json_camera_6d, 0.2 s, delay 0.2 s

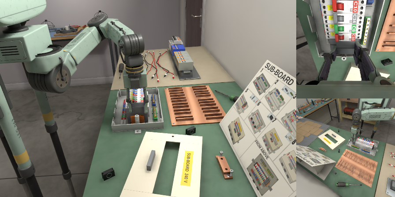R -39 33 911, 6 88 47, 100 -7 0, 44. Base. Camera 527, -6 -88 -47
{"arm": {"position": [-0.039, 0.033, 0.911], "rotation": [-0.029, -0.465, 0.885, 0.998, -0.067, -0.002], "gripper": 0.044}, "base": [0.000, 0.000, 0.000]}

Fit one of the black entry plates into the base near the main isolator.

{"arm": {"position": [-0.039, 0.032, 0.911], "rotation": [-0.030, -0.466, 0.884, 0.998, -0.067, -0.002], "gripper": 0.062}, "base": [0.000, 0.000, 0.000]}
